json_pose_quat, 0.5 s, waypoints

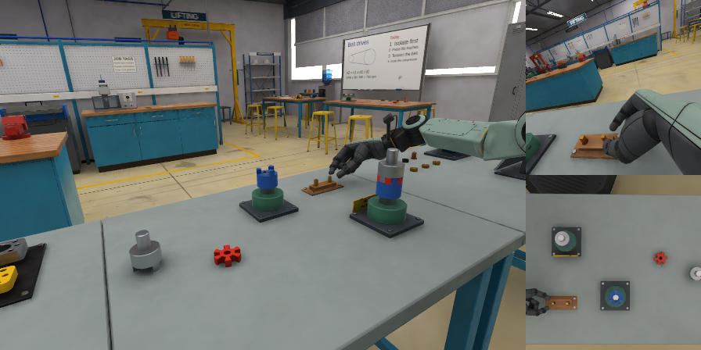R 721 251 48, -19 76 -62, 98 21 -4, 9, tips 20 37 148, 21 77 150, 8 53 89, -13 48 80. Camera -106 624 336, 94 -15 -31, -17 -99 -4
{"arm": {"position": [0.721, 0.251, 0.048], "rotation": [0.352, -0.572, -0.694, -0.258], "gripper": 0.009, "thumb": [0.020, 0.037, 0.148], "index": [0.021, 0.077, 0.150], "middle": [0.008, 0.053, 0.089], "ring": [-0.013, 0.048, 0.080]}}

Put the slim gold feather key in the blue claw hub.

{"arm": {"position": [0.717, 0.272, 0.037], "rotation": [0.352, -0.575, -0.692, -0.259], "gripper": 0.000, "thumb": [0.020, 0.043, 0.149], "index": [0.022, 0.068, 0.150], "middle": [0.007, 0.053, 0.090]}}
